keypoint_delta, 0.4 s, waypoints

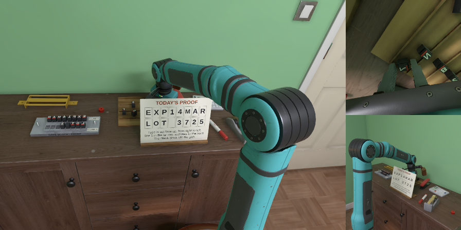R 25 713 874, 6 99 11, -88 0 47, 31. Camera 745, 6 64 76, 100 -9 0

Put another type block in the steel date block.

R500491500472501514527501486
